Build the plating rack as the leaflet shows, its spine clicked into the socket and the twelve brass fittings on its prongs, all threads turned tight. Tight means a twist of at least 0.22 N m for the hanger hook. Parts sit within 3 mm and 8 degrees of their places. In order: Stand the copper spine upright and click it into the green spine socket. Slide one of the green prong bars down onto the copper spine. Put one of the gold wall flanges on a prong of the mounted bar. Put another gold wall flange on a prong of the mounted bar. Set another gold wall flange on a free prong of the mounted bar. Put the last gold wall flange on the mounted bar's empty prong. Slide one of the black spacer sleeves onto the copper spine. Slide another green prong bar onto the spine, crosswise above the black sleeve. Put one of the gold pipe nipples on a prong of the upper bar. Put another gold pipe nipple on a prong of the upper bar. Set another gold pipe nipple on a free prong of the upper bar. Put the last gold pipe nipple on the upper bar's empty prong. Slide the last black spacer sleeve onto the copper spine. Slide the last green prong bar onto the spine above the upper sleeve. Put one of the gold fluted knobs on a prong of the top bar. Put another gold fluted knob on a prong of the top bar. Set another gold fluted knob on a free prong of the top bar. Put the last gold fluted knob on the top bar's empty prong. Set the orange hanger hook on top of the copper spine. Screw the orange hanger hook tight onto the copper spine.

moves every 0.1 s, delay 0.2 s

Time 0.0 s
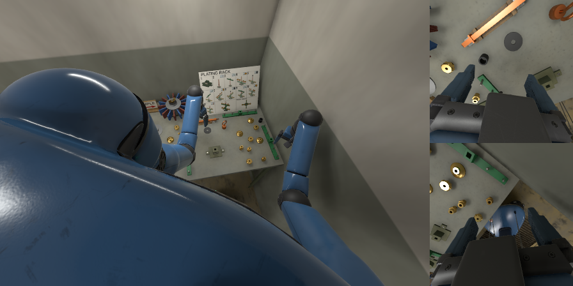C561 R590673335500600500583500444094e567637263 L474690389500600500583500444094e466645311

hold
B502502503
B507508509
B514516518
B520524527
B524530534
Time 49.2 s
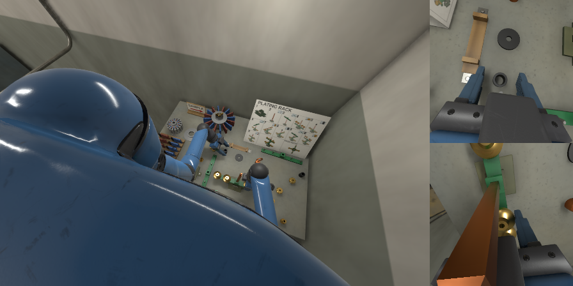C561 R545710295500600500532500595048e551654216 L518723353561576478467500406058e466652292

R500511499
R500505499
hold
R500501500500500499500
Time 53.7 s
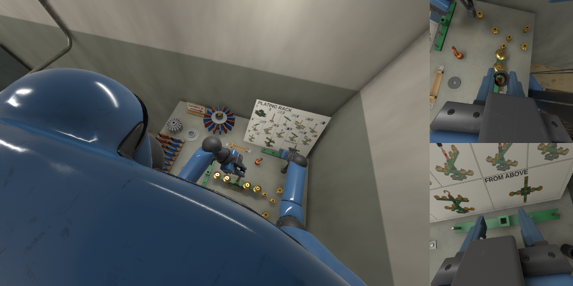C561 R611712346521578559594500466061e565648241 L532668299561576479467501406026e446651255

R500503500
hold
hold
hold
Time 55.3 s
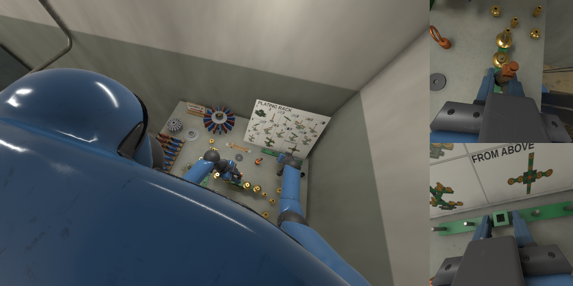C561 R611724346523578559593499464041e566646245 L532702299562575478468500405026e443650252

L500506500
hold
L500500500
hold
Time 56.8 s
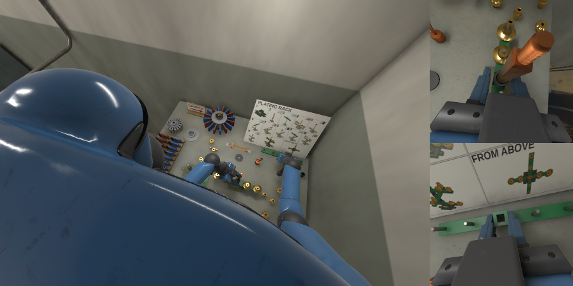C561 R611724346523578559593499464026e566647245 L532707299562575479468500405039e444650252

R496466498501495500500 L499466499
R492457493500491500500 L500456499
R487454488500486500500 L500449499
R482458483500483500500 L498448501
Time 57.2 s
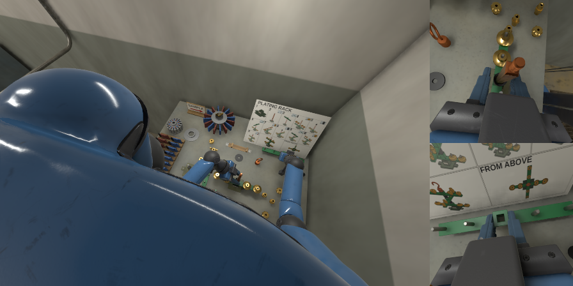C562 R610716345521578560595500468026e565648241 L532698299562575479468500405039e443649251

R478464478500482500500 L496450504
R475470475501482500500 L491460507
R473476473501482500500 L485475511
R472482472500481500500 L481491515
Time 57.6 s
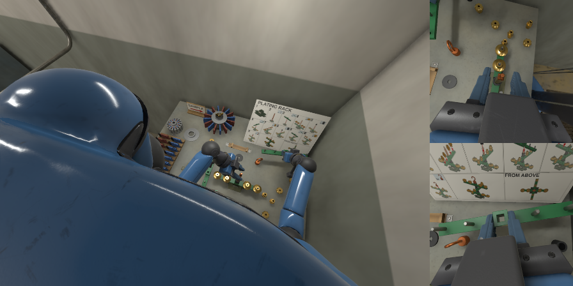C561 R601697337504578562600499494026e560652229 L531673300562575479468500405039e446650253

R472485471500481500500 L479506517
R471488471500482500500 L476519518500503501500
R471489471500482500500 L472530519501506503500
R472489471500482501500 L470536521502510505500
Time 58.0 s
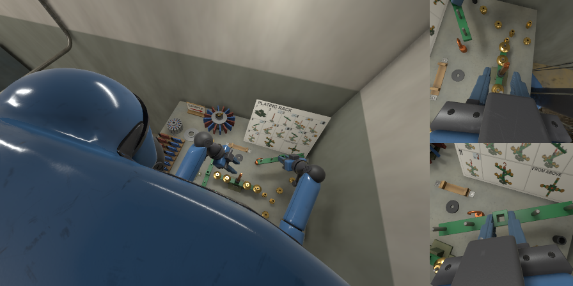C561 R589689324487578562598499522026e555654219 L522672307562575478467500406039e452651252

R471489471500482501500 L470538521503514507500
R470489473500481500500 L470538520505516508500
R469488474500481500500 L471537519505517508500
R467487476500482501500 L471536519505517508500
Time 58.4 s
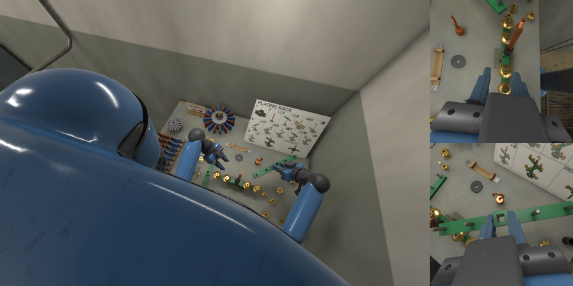C561 R578685313473578557590499544026e552654214 L511685315554579472454499411039e457652256

R465485478500482501500 L471536519506517507500
R463483481500481501500 L472535519506516507500
R462482486500482500500 L473534519506514506500
R460480492500482500500 L478528516505511505500
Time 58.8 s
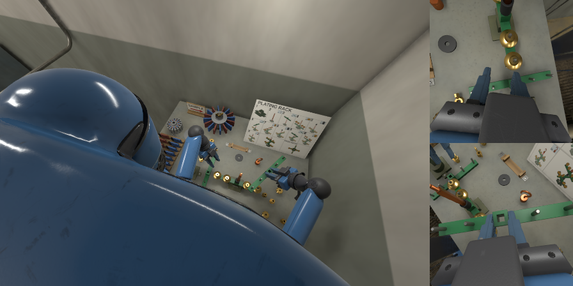C561 R564679303458578547574499567026e549654209 L498701323538586466433500425039e460654265

R459479497500481501500 L485519511504507503500
R459478502500482501500 L492510507
R459478504500483501500 L497504502501501501500
R465483504500486501500 L499500500
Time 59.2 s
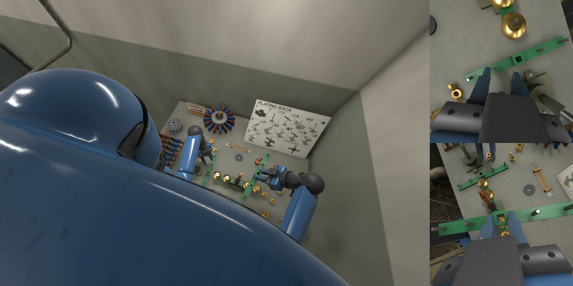C561 R545669298446578532550499586026e551654212 L488714330526591467422500438039e461654271

R475492503500491501500
R485499502500495501500
R493503501500497500500
R498504500
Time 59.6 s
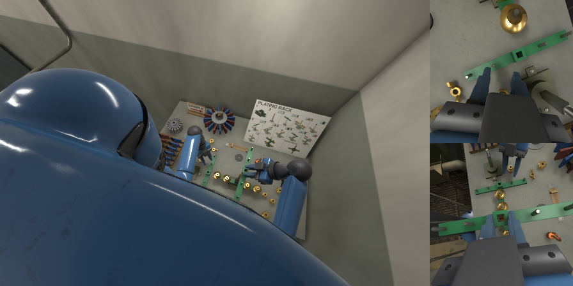C561 R533664300441578522535500594026e552654217 L488714330525591467421500438039e461654271

R500504500
R500503500
hold
hold
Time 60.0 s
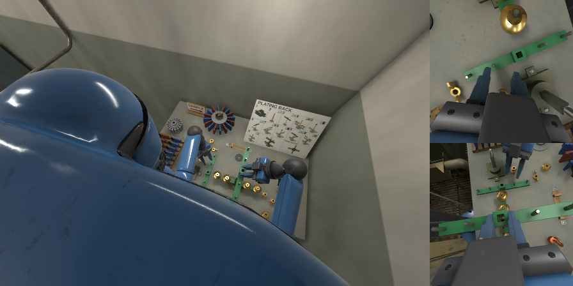C561 R531666300441578521532500595026e552654217 L488714330525591467421500438039e461654271

hold
R500504499
R501509498
R501512499
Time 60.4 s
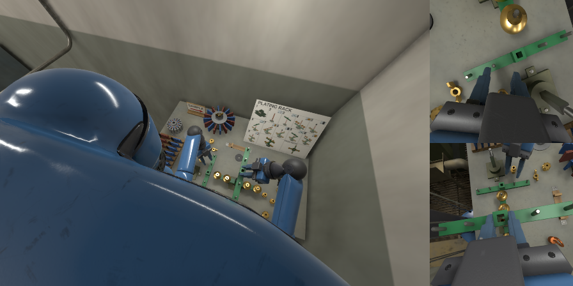C561 R531666300441578521533500595026e552654217 L488714330525591467421500438039e461654271

R500513499
R500514499
R500516500
R500521500
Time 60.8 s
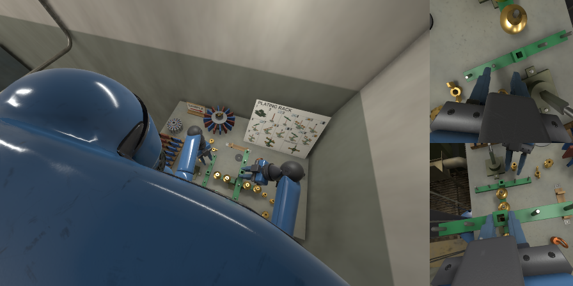C561 R531673300441578521532500595026e551654214 L488714330525591467421500438039e461654271

R500527500
R500529500
R500529500
R500529500
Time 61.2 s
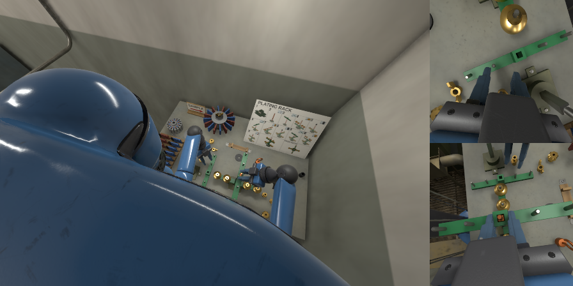C561 R531683300441578521532500595026e551654211 L488714330525591467421500438039e461654271

R500528500
R500520499
R500512499
R500505500
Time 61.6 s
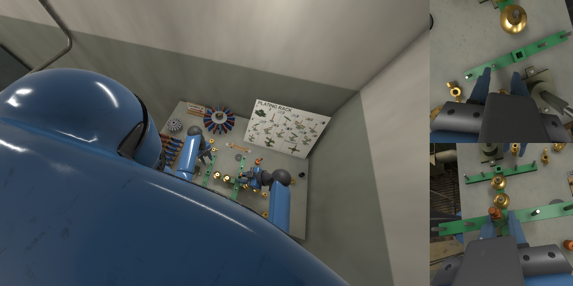C561 R531696300441578521532500595026e550654209 L488714330525591467421500438039e461654271

hold
hold
hold
R500501500500500500513
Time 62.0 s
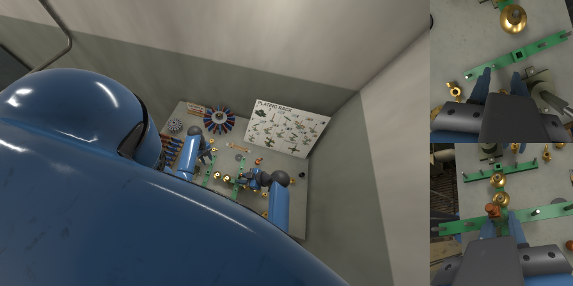C561 R531697300441578521533500595026e550654209 L488714330525591467421500438039e461654271

hold
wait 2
R500500500
hold
R502497499
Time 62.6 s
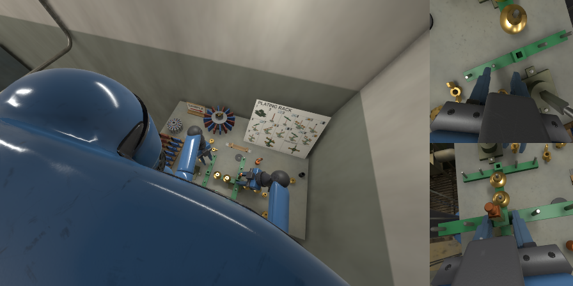C561 R531698300441578521533500595039e550654209 L488714330525591467421500438039e461654271

R507492497
R514491494500501500500
R523494491500502500500
R530500488500506500500
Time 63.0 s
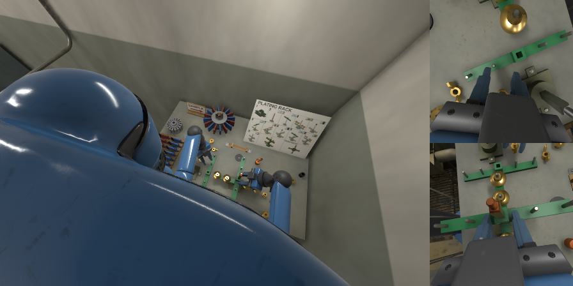C561 R534695298441578521533500594039e550654208 L488714330525591467421500438039e461654271

R533508487499512499500
R533515487499516498500
R532519487499518498500
R531520488499519498500
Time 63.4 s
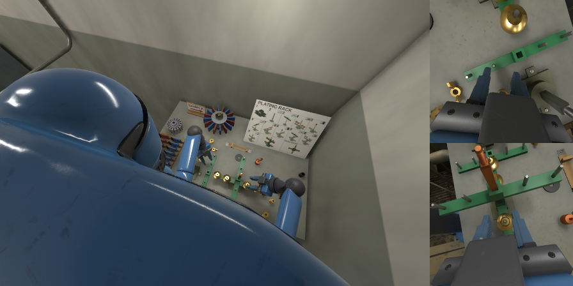C561 R548698293446578530548500588039e546653203 L488714330525591467421500438039e461654271

R530520488498519498500
R530521488498519498500
R531522488498518498500
R526521490499516498500
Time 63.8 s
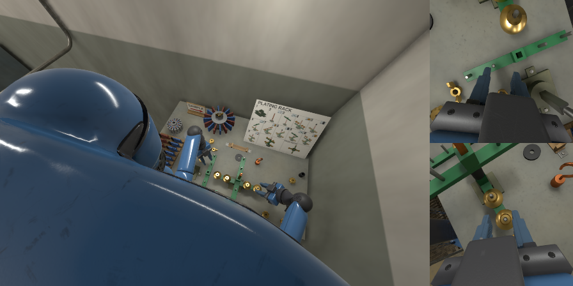C561 R562707288458580542570500571039e541652198 L488714331525591467421500438039e461654271

R519519493499512499500
R511515495499507499500
R504509498499503499500
R500506500
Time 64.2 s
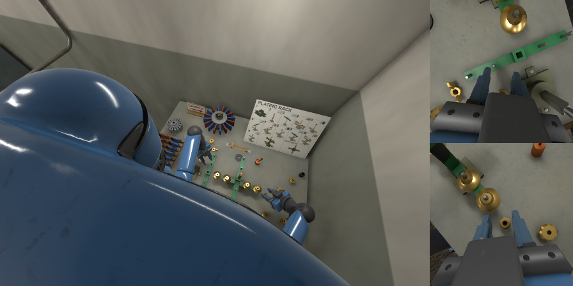C561 R571715285467581548582500557039e538652198 L488714331525591467421500438039e461654271

R500505500
R500504500
hold
hold
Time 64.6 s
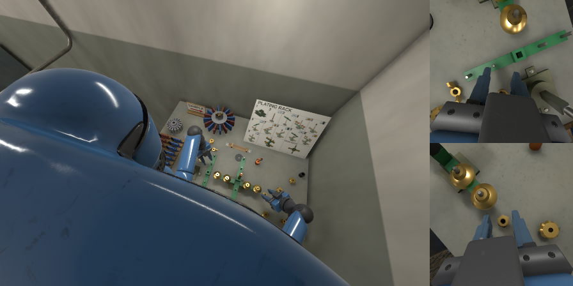C561 R571717284468582547583500556039e538652198 L488714330525591467421500438039e461654271

hold
R500511500500502500500
R500522500500504500500
R500522501
R501516500
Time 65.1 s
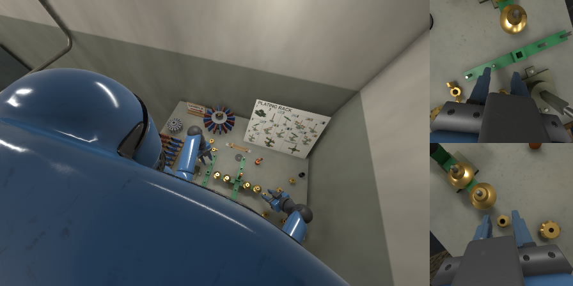C561 R571719284468582548583500556039e538652198 L488714330525591467421500438039e461654271

R501508500
R500502500
hold
hold
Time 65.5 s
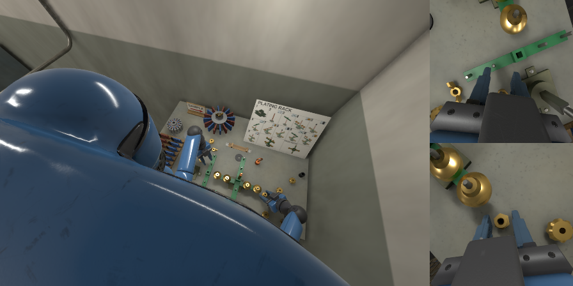C561 R571727284469582548584500554039e539652199 L488714330525591467421500438039e461654271

R500500500500500500475
hold
hold
hold
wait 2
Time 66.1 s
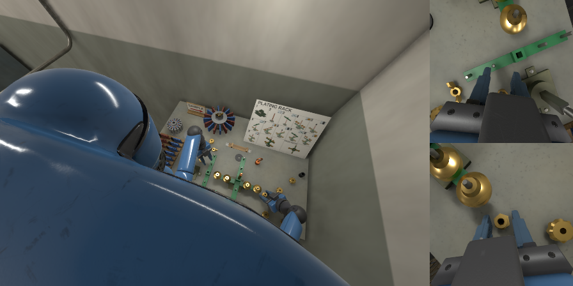C561 R571727285469582548584500554028e539652199 L488714330525591467421500438039e461654271

R500498500 L499500500
R500492500 L495499503501502500500
R499485499 L490499507501504501500
R497472497 L482498513503506502500
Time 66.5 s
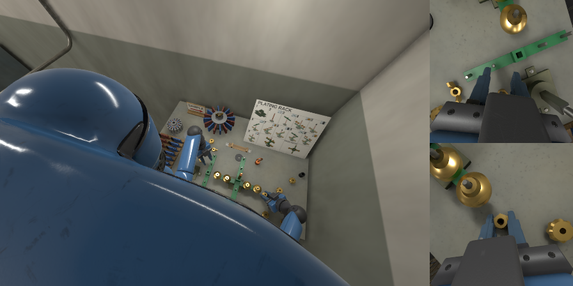C561 R571726285469582548584500554025e539652199 L487714331525591467421500439039e461654271

R493461493500499500500 L477499516504508503500
R484457486500498500500 L480503514503508502500
R476459479500497500500 L486508509502506502500
R468466472501496500500 L493509505502503501500
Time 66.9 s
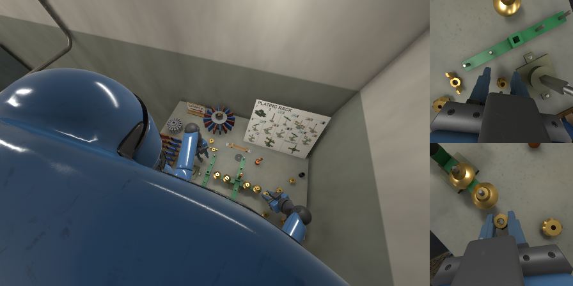C561 R569715283469582548584500554025e536651195 L481714335520593469416500445039e462654274

R462473470501496501500 L498507501
R457476475500496501500 L500504499
R455477482500496500500 L500501499
R457479492500496500500
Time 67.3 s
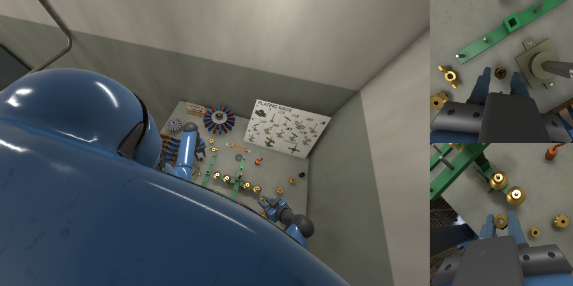C561 R556700272467582547582499558025e527645181 L477717338517594470413500450039e462654276

R460481501500497501500
R462483507500497501500
R462483510500497501500
R463485511501497501500
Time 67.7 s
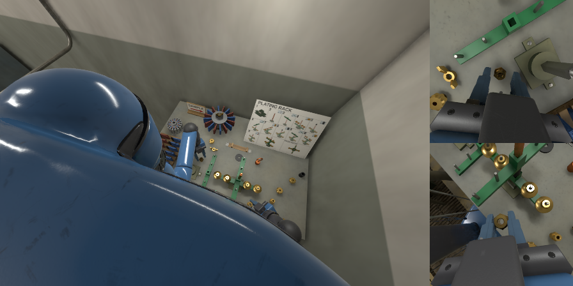C561 R538691268465582545579499562025e539639164 L477717338517594470413500450039e462654277

R470492509
R480499506500499500500
R490503502
R497504500
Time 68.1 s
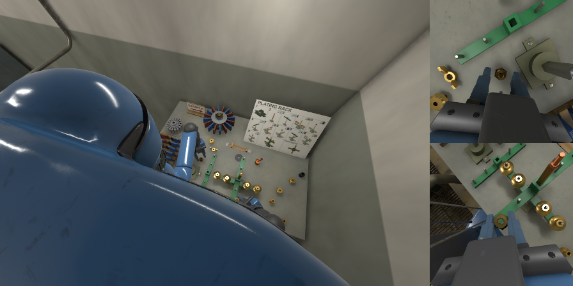C561 R521685272463582544576499565025e561642169 L477717338517594470413500450039e462654276

R500505500
R501505500
hold
hold
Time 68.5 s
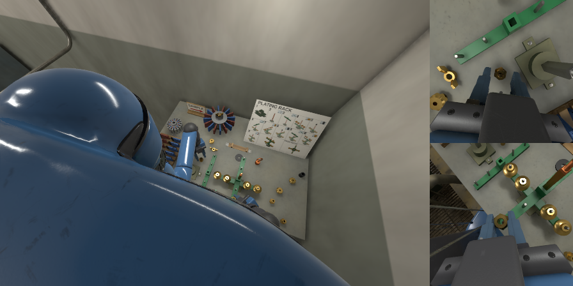C561 R520687273463582544576499565025e562643170 L477717338517594470413500450039e462654276

hold
R500504499500499500500 L500512500
R500510499 L500523500500501500500
R500516500 L500523500
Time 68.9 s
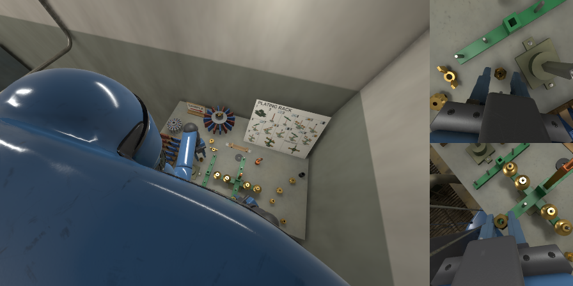C561 R520688273463582544576499565025e562643170 L477719338517594470413500450039e462654277

R500519500 L500516500
R500516500 L500508500
R500511499
R500506499 L500500500
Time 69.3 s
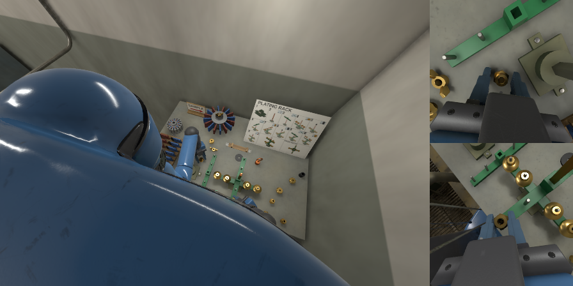C561 R520695272463582543575500566025e562643170 L477727338517594470413500451039e462654278

hold
hold
hold
R500499500499500500514 L500500500500500500475
hold
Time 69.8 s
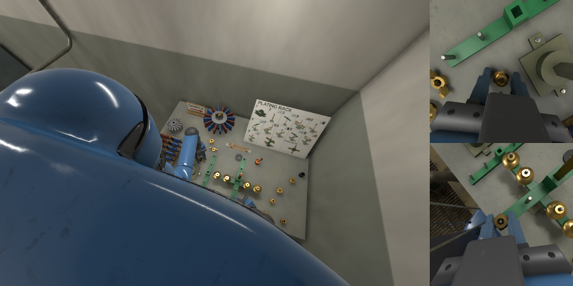C561 R520698272463582544575499566025e562643170 L477727338517594470413500451039e462654278

hold
R500500500
hold
hold
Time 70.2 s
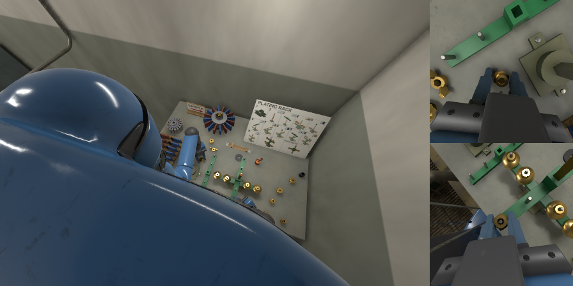C561 R520697272463582543575500566028e561643170 L477727338517594470413500451027e462654278

R501497500 L500496500
R501491500 L501491500
R502484499500501500500 L505485498500499500500
R505479498499503499500 L513479494
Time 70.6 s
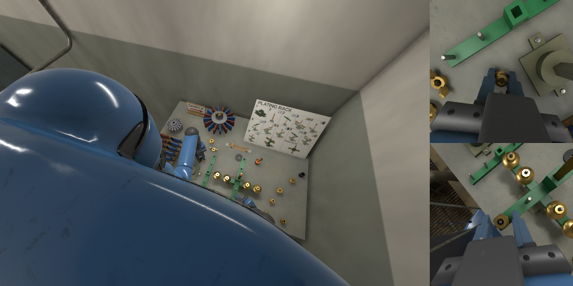C561 R520696273463582543575500566039e561643170 L477726338517594470413500451025e462654277

R510479497498504498500 L522476490500498500500
R515483496497505497500 L531475487500497500500
R519490494496506497500 L537474484499496499500
R522496493496507498500 L540474483499496499500
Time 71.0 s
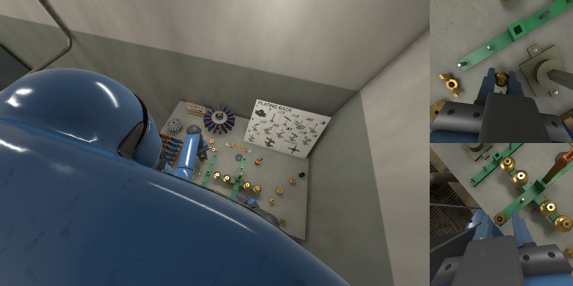C561 R523689272465583543578500563039e561642169 L483718336517594471414500449025e462654274

R526501493496508497500 L541473483500496499500
R529505492495509496500 L541473483500495500500
R534510490493511496500 L542473483499495499500
R538515488492513496500 L542473483499495499500
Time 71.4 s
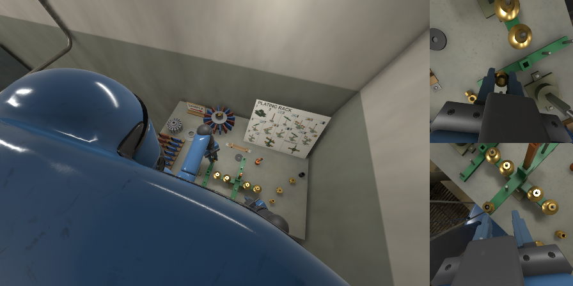C561 R534687269475588541585500553039e552641165 L502705328519594472417500444025e460654270

R540518487491514496500 L542473483499496499500
R540518487490515496500 L542473483499496499500
R539518488490515496500 L540474484500496500500
R539519488490515497500 L537477486500496500500
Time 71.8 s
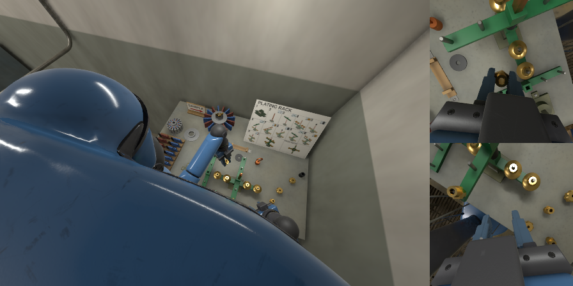C561 R551693263487593533594501535039e539641167 L520694320521594473421500438025e462654273

R539519487490515498500 L530484488
R539518487490514498500 L520493492499499499500
R539519487489514498500 L511500496
R540520486489515499500 L505503499500499499500
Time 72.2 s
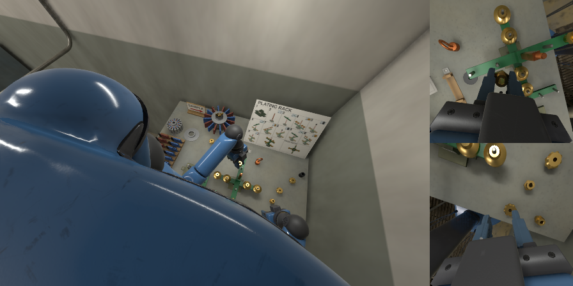C561 R568702258496598520599501513039e530645178 L534686314522594474424500435025e466654277

R539519486490514499500 L501505500
R535518488492512500500 L500505500
R527516491494509500500 L500503500
R517514494495506500500
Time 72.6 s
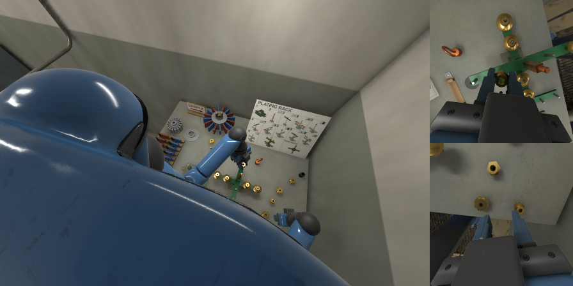C561 R583709252500600507600501494039e530648189 L536687313523594474425500434025e466654277

R507511497
R502507500499501499500
R500504500
R500504500
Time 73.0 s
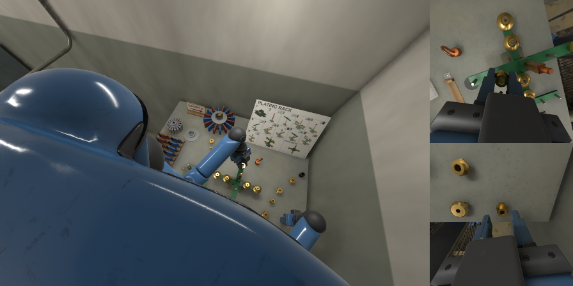C561 R591716250499600500599501485039e532651195 L536688313523594474425500434025e465654277

hold
R500502500 L500500500
hold
hold
